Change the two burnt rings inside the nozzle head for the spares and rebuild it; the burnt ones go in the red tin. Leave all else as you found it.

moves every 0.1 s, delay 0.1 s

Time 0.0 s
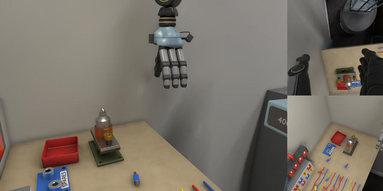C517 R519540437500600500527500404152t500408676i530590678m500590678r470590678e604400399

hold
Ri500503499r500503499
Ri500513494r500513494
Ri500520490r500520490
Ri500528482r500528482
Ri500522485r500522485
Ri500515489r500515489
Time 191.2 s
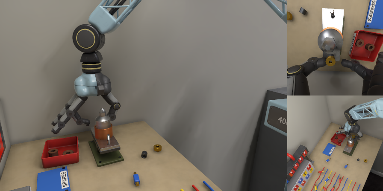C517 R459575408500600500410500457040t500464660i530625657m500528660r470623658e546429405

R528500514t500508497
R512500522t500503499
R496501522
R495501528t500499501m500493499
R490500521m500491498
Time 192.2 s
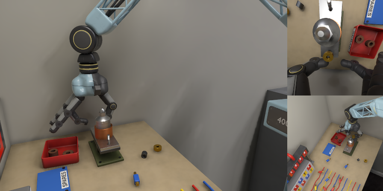C517 R456576412500600501410501457034t500469659i530625657m500526659r470623658e545431406

R509500479t500504498
R518501493t500508497
R521500511t500509497
R512499521t500504499
R502500525t500501500
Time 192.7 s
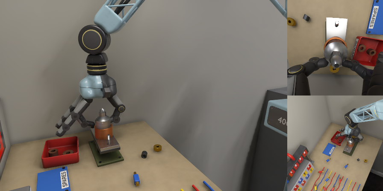C517 R464576407499600501410500457034t500470658i530625657m500527660r470623658e549426404

R499501527t500499501
R494501520m500495499
R482500504t500499500m500494498
R479500486m500497499e488509498
R490500478m500499500
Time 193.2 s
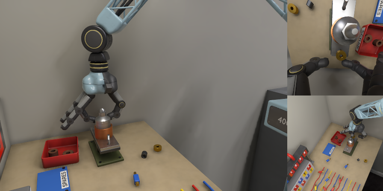C517 R461576416500600500410500457034t500471658i530625657m500528660r470623658e548429408

R501500477
R502499475m500501500
R506500480m500501500
R516500495t500506498
R519500511t500507498
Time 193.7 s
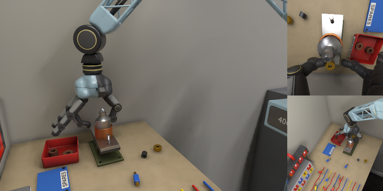C517 R460576406500600500410500457039t500465659i530625657m500527660r470623658e547428404

R511499521t500503499
R501500524t500501500
R499501526t500499500
R494501519m500494499
R482500503m500493498
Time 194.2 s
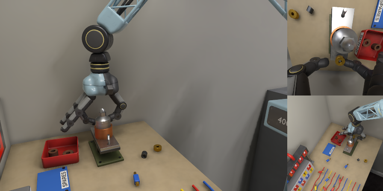C517 R464576414500600500410500457038t500471658i530625657m500532661r470623658e550427408

R478500486m500497499
R490500478m500499500
R501500477m500501501
R502499476
R506500481m500501500
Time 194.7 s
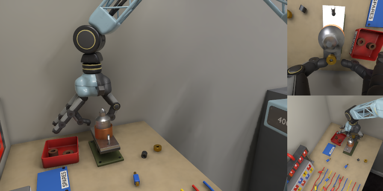C517 R459576410500600501410500457036t500468658i530625657m500527660r470623658e546429405

R517500495t500506499
R520500511t500507499
R511500521t500503500
R501501524
R499501527t500499500
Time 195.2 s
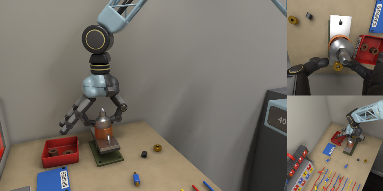C517 R465576409499600500410499457036t500471658i530625657m500530661r470623658e550426405

R494500520m500494499
R482500503
R478500486
R490500478m500499500e493503493
R500499477m500501500
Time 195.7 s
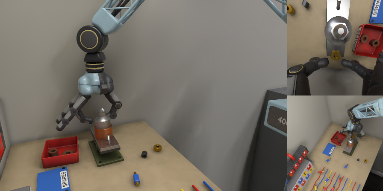C517 R458576414500600500410500457034t500470658i530625657m500527660r470623658e546430407

R502499476m500501500
R506500480t500503499
R517500495t500506498
R519500511500496500500t500507498
R510500522500489500500t500503499
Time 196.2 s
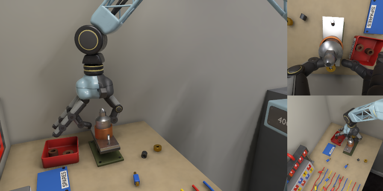C517 R462576406500600501410500457036t500468658i530625657m500528660r470623658e548427404

R497500517500483500500t500501500
R491499506500481500500
R491499498500485500500t500499500m500496499
hold
R498500499
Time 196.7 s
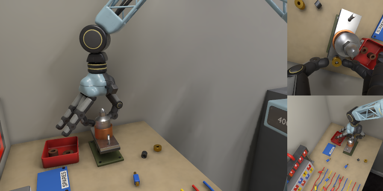C517 R462576411499600500424500435034t500471658i530625657m500528660r470623658e549428409

R500499500500500500500
hold
R500500499t500503500m500497500
R500501500t500504500m500495500
R500501500500500499500m500495500
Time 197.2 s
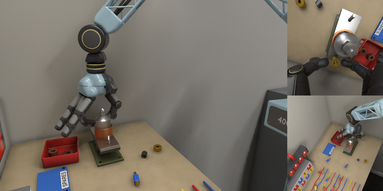C517 R461576410499600500425500434032t500471658i530625657m500526660r470623658e549428409

Rt500504500m500495500
Rt500503500m500499500
Rt500503500m500501500
Rt500503500
Rt500504500
R500500500499505500500t500503498i500499501m500492497r500501499
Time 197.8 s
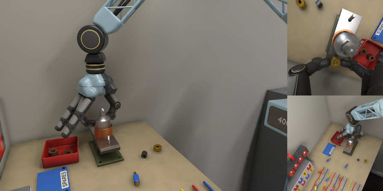C517 R461576410500600500425501434025t500476658i530625657m500524660r470623658e548429409

R500500499499513500500t500510494i500496503m500479490r500498502
R500500499500520500500t500514491i500492507m500473485r500493506
R500500500500522500500t500515491m500474484r500490508
R500499500500522500500t500517490i500492506m500472483r500490508
R500499499500522500500t500519488i500492506m500470480r500492506
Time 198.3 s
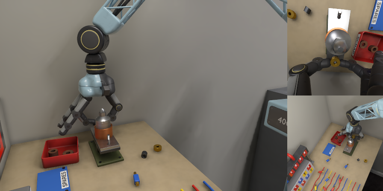C517 R461576411500600500409500458019t500478657i530618663m500520659r470616665e548428407

R500499498500522500500i500492506m500470480r500495504
R500498498500521500500t500519489i500492505
R499498497500521500500i500493504r500497502
R499499498500522500500i500497502
R498499497500517500500i500495503
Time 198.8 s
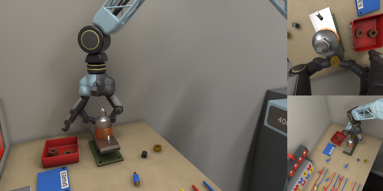C517 R462576411500600499400500497017t500479657i530606671m500518658r470607671e547427402

R498498497i500494503
R498498497501502500500i500497502
Ri500497501
Ri500497501
R497499497i500498501
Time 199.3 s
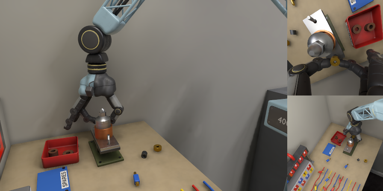C517 R462576411500600500400500509017t500479657i530600674m500518658r470606672e546427399

R497498497t500510495i500501500m500484492r500501499
Rt500501500i500503499m500499500r500501500
Rt500499500m500500501
R498498497m500500499r500502499
Rt500500499m500500499
Rm500501499r500499501
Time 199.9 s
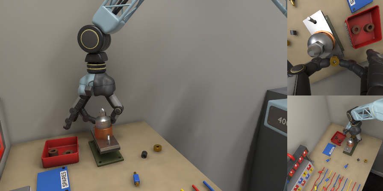C517 R462576411500600500400500509022t500475658i530602674m500520660r470606671e546427399

Rt500497499i500502499m500505500r500501500
Rt500494500i500512492m500508500r500509494
R499500500500498500500t500494500i500517488r500512491
R499500502500492500500t500495500i500516488m500504501r500510493
R499500504500486500500t500499501i500512491e501503512
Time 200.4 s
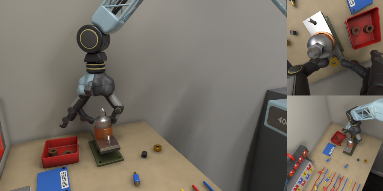C517 R461576411500600500400500506034t500470657i530614666m500527659r470612667e546427399

R498500505500482500500i500508494r500510491
R499500505500482500500r500506495
R499500504500482500500t500501500i500502498r500507494
R499500505500482500500t500501500r500504496
R498500505500483500500i500503497
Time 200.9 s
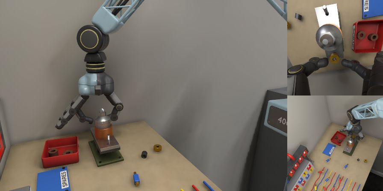C517 R460576413500600500403500474035t500469658i530622659m500528660r470623659e547428405

R497500505500485500500
R494500501500490500500
R493501498
R497501489
R501499480
